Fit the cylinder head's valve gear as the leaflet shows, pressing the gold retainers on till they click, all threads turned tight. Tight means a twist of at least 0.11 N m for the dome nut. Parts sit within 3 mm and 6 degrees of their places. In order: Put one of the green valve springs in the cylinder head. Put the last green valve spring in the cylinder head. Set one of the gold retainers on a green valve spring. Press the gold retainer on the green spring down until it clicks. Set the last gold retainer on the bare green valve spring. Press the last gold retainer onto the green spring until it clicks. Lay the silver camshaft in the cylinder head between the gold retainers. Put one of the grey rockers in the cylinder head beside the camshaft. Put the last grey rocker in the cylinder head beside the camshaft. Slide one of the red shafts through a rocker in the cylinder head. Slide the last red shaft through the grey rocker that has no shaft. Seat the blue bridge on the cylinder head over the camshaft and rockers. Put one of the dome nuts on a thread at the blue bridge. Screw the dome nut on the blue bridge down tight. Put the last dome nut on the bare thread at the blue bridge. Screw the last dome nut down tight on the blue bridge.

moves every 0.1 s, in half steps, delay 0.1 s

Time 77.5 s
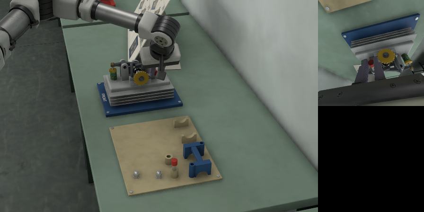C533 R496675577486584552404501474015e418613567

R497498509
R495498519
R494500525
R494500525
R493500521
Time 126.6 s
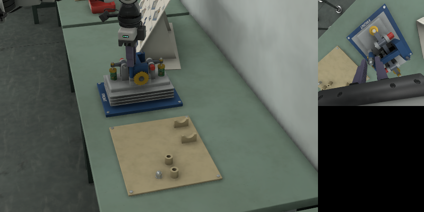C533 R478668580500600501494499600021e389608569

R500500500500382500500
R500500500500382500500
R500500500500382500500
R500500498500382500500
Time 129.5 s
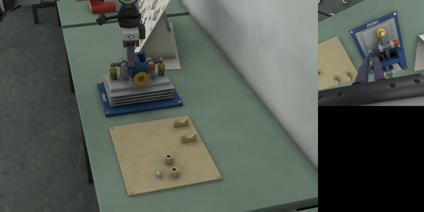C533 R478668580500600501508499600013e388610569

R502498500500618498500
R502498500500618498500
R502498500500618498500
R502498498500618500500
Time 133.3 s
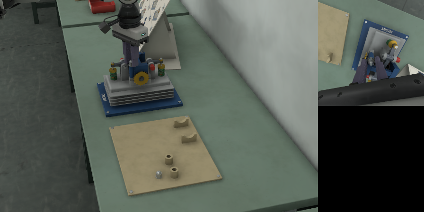C533 R478668580500600501414500551021e388605568

R500500500500382502500e504484497
R502498500500382500500
R500500498500382500500
R500500500500382502500
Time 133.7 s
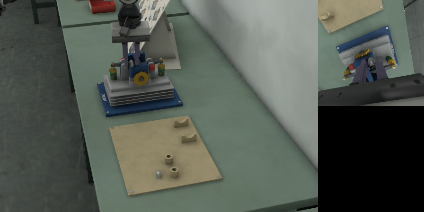C533 R478668580500600500406500466021e389601567

R500500500500390502479
R500500500500430500500
hold
hold
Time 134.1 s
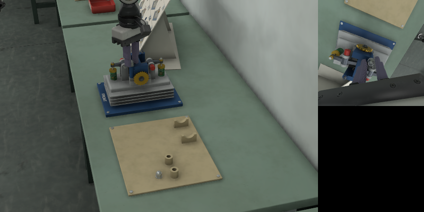C533 R478668580500600500436500423021e390598566

hold
hold
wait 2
R500502500500548500500
R500502500500596500500
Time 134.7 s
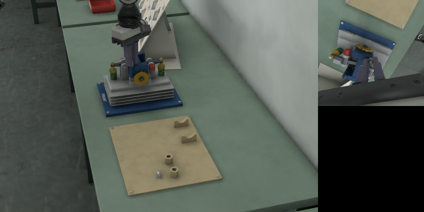C533 R478668580500600500435500424013e390598566

R500500500500616500500
R500500500500618500500
R500500500500618500500
R500500500500618500500
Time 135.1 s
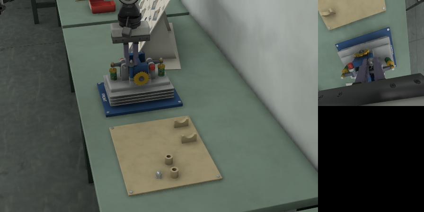C533 R478668580500600501400500491013e389602568

R500500502500618500500
R502500502500618498500e497528507
R502500502500618498500
R502500500500618498500
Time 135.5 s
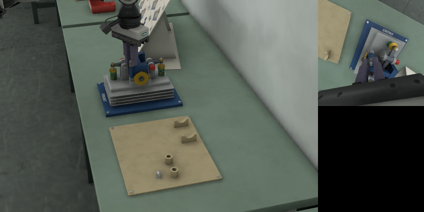C533 R478668580500600501429499570013e389607569

R502500500500618500500
R502500500498618500500
R502500500498618498500
R502500500498618498500
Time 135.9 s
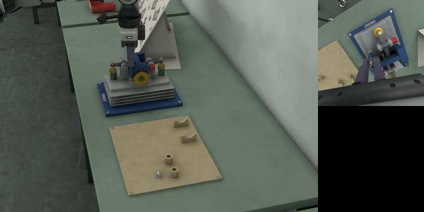C533 R477668580499600501519499598014e388611569

R502500500500618498500
R502500500500618498500
R502500498500618500500
R502500498500618500500
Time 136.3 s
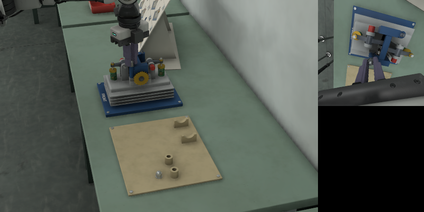C533 R478669581500600501582499558013e388613570

R502500498498618500500
R502500498498618500500
R502500498500618500500
R502500498500618500500
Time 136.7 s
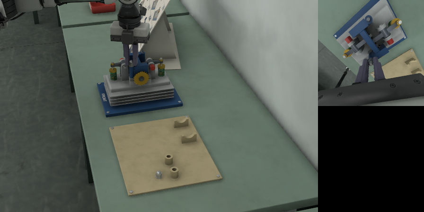C533 R478669581500600501597500475013e388615570

R500500498498618500500
R500500498498610500510
R500500498500570500508
R500500498500526500500
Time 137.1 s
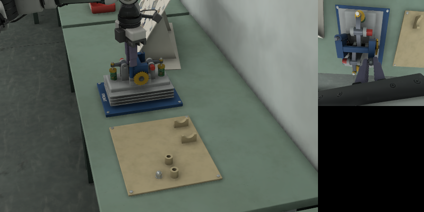C533 R478669580500600501539501408015e389617570

hold
hold
hold
hold
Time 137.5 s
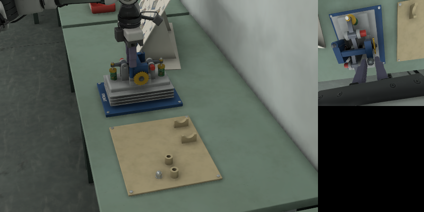C533 R478669580500600501534501406021e389617570

hold
R500500500500452500500
R500500500500404500500e498500500
R500500500500384500500
R500500500500382500500
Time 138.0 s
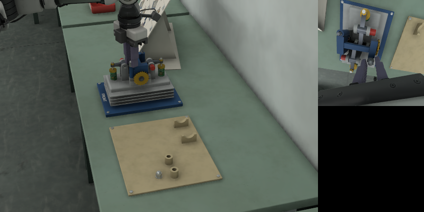C533 R478669580500600501572500430021e389617570

R500500502500382500500
R500500500500382500500
R500500500500382500500
R500500500500382500500
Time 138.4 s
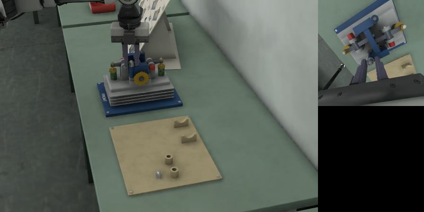C533 R478669580500600501598500521021e388614570

R500500500500382500500
R500500500500382500500
R500500500500382500500e496494499
R500500500500382500500
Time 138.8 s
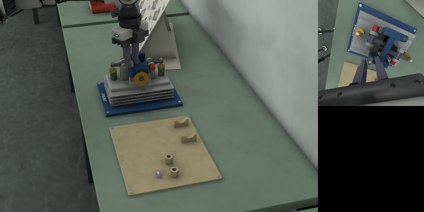C533 R478669580500600501556499583021e388612570

R500500500500382500500
R500500500500382500500
R500500500500384500500
R500500500500384500500
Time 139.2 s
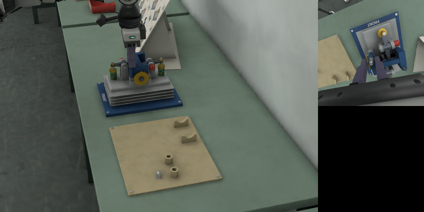C533 R478669580500600501462499593021e388609569

R500500500500382500500
R500500500500382500500
R500500500500382500500
R500500500500382502500e502486498
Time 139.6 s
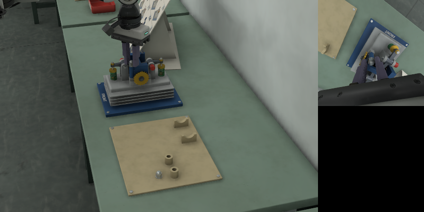C533 R478669580500600501405500531021e389605568

R500500500500382500500
R500500498500382500500
R498500498500382500500
R500500500500390500479
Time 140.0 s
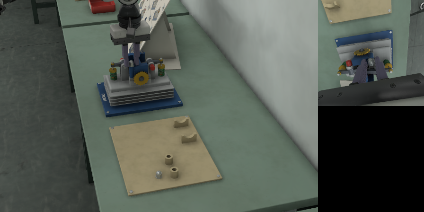C533 R478669580500600501410501456021e389602568

R500500500500430500500
hold
hold
hold
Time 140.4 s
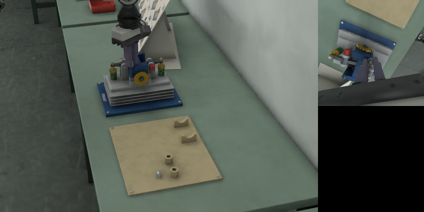C533 R478669580501600501436501423014e389599567

hold
R500500500498546500500
R500500500500592500500
R500500500500612500500
R500500500500612500500
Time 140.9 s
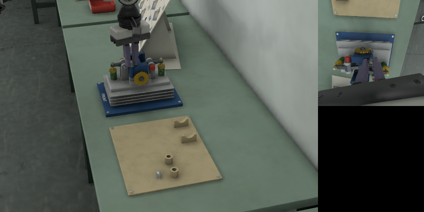C533 R478669580500600501405500467013e389602568

R500500500500614500500
R500500500500614500500
R500500500500612500500
R502500500500612500500
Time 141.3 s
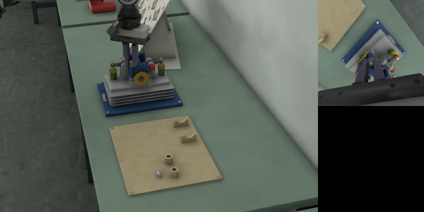C533 R478669580500600501408500539013e389605568

R502498500500614500500
R502498500500614500500
R502498500500614500500
R502498500500612498500
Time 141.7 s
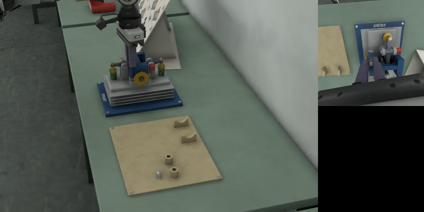C533 R478669580500600501467499595013e388608569

R502498500500612498500e499522504
R502498500500614500500
R502498500500614500500
R502498500500614498500
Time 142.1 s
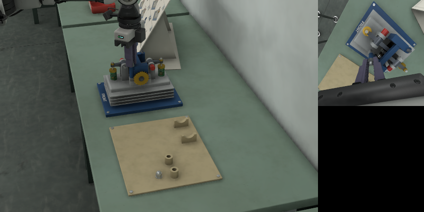C533 R478669580500600501557499582013e388613570

R502498500500614498500
R502498498500612500500
R502498498500612500500
R502498498500610500500
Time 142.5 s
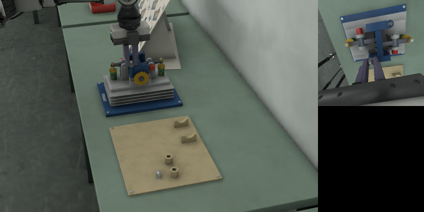C533 R478669581500600501599499513013e388615570

R502498498500590500500
R502498498500568500500
R502498498500552500500
R502498498500542500500
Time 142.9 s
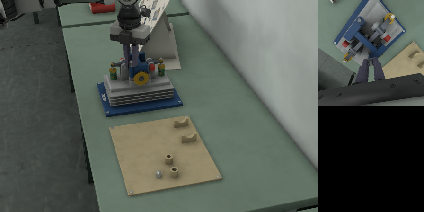C533 R478669580500600501593500463014e388616570

R502498500500526500500
hold
hold
R502498500500500498510
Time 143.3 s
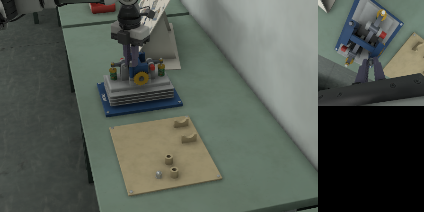C533 R478669580500600501587501450014e388616570

hold
hold
hold
R500500500
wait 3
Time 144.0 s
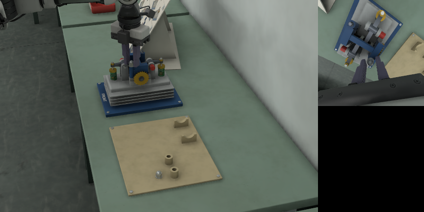C533 R478669580501600501587500450024e388616570

R500484500
R499466496500498500500
R503456481500488502500
R506462461500474502503
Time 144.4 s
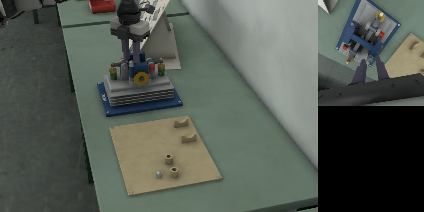C533 R478664580501600501587500452024e388615570

R514488433500458500500
R519516414500444500506
R522532406500438500500
R524536403500438500507e533508501
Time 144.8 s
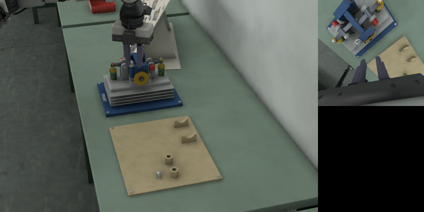C533 R482663565500600501599500483031e391611570

R524540403500438500500
R522540404498436500500
R522538404498436498500
R522538404500438498500
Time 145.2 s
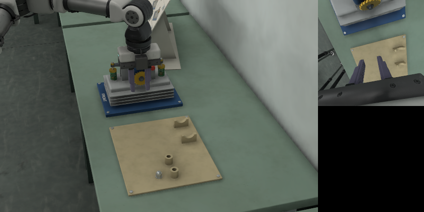C533 R487672544500600501596500529032e399612570

R522538406500438500500
R524538405500438500500
R522538404500438500500
R522538404500436498500e572518483
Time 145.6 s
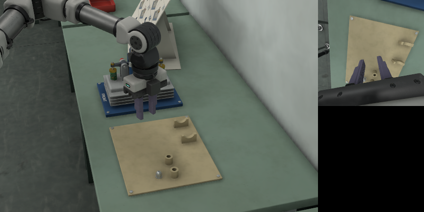C533 R493681520500600502569499573032e417613567

R522538404500436498500
R524538405498438498500
R522536408498440500500
R519534414500444500500
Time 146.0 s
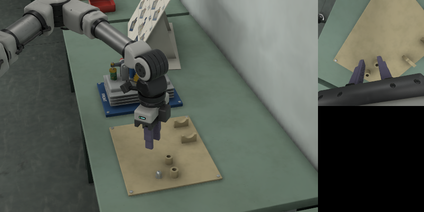C533 R498690500500600501529499596032e433618561

R516526433500456498500
R511518454500468498500
R505508477500484500500
hold
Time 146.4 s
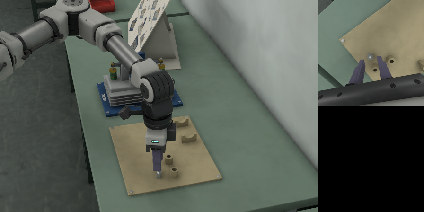C533 R500694489501600501506499600032e442620556

R500500500
hold
R500502502
R500514502500498500500
R500526502
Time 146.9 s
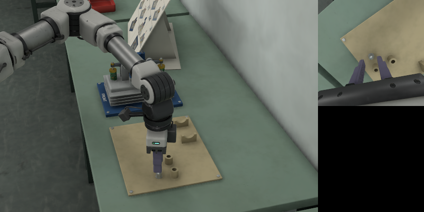C533 R501695490500600501505499600032e443621556

R502532500
R502530500498500500500
R500524500
R500516502
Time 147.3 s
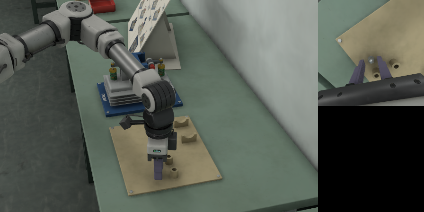C533 R501701490500600501505499600032e443623556

R500508500
hold
hold
R500500500500500500468
hold
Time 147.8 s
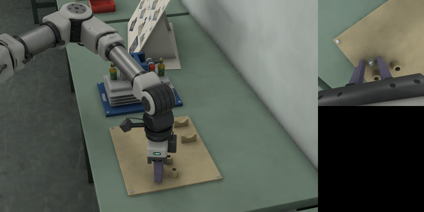C533 R501702490500600501505499600032e443625556

hold
hold
hold
hold
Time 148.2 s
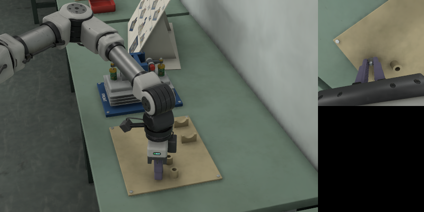C533 R501702490500600501505499600013e443625556

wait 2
R500482500
R501464506500496500500
R496456529500482500500
R492458554500464500500
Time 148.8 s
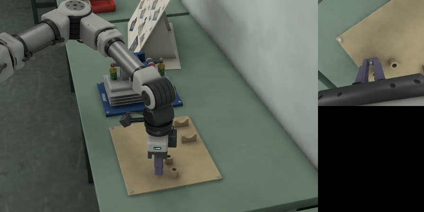C533 R501697491500600500502500600013e443623556

R492454578500448500500
R488452593500438500500e428478535
R487452601500434500500
R487456603502432500500
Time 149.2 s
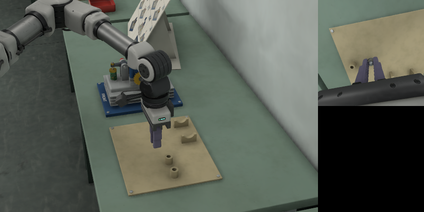C533 R498687508501600500463500593013e430617563

R487458603502430502500
R487460603500430502500
R488462605500432500500
R488460605500432500500
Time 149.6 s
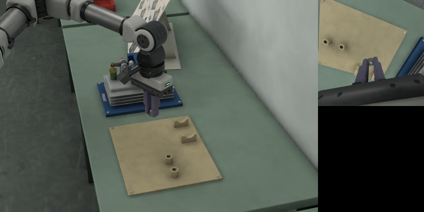C533 R495678530500600500421500562013e415612567

R487460603500432500500
R487460603502432500500
R487462603502430500500
R488460605500430500500e472484500
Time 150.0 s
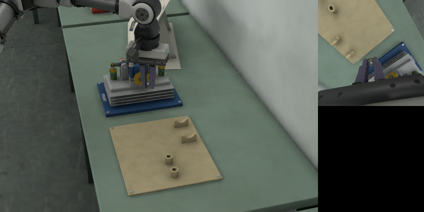C533 R491668556501600501400501508013e402605568

R488462605500432500500
R488466605500432502500
R488478607500430502500
R486492609502428500500
